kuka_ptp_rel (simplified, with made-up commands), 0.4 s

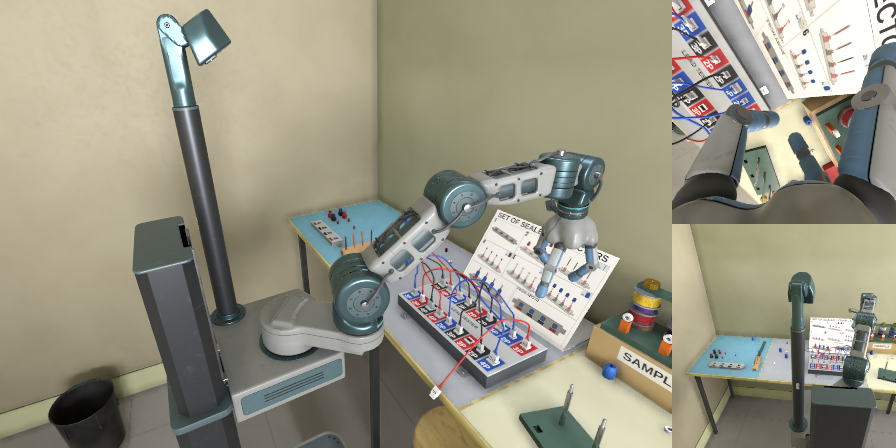R joints 43 -26 41 52 -18 80 76, 685 -227 242, 14 2 -99, 26 -97 2, 25, tips 0 -22 157, 124 0 138, 0 22 157, -124 0 138. Torso joints 593. Base. Camera -123 -681 731, 38 83 -40, 90 -44 -5

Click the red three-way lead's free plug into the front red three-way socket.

PTP_REL {A1 9.62, A2 -18.37, A3 -7.11, A4 9.75, A5 29.75, A6 2.57, A7 -49.48}
GRIP(24.7)
